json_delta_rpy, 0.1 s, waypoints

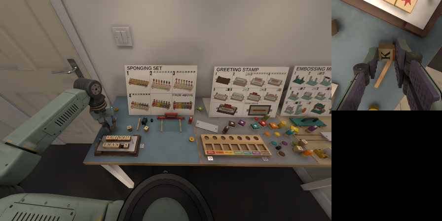R 598 297 50, 0 0 -100, -39 92 0, 23. Base. Head 0 46. Camera 237 0 540, 70 0 -72, 0 -100 0

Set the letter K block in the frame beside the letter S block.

{"arm": {"position": {"x": -4.4, "y": -2.9, "z": 54.8}, "rotation": {"roll": 0.3, "pitch": 0.3, "yaw": 0.0}, "grip": 0.15}, "base": {"forward": 0.4, "left": 0.4, "turn_left": 0.0}, "head": {"pan": -0.2, "tilt": 0.0}}
